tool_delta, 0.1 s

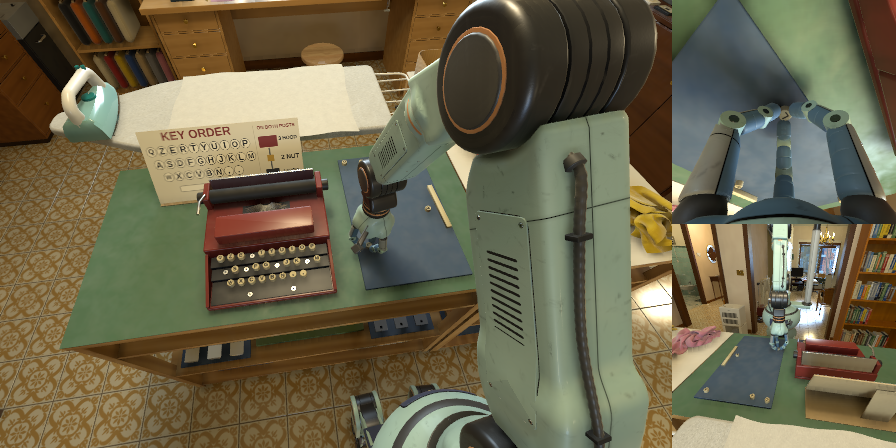R 86 670 389, 0 100 0, -53 0 85, 13, tips 0 -14 147, 14 8 147, -12 7 147. Base. Head -8 56. Camera 1515, 0 83 56, 100 0 0

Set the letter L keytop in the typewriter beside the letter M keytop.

R500500493500500499487t500502500i497498499m502498499 B500500500 E500499
